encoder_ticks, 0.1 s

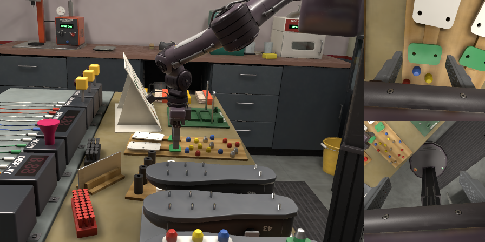R joints 148 11 -101 98 -84 56 174, 376 23 590, 0 0 -100, 0 -100 0, 110. L joints 24 58 -50 86 -66 -29 140, 408 364 45, 0 1 -100, 63 -78 -1, 69. Torso joints 939. Base. Camera -238 1269 487, 54 -78 -32, -81 -58 5
3730,2176,901,3161,1096,2680,4033,110,2325,2703,1479,3027,1298,1721,3636,69,939,0,0,2048

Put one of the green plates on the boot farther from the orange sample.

3730,2176,901,3162,1096,2680,4034,110,2316,2691,1473,3003,1329,1724,3610,69,939,0,0,2048
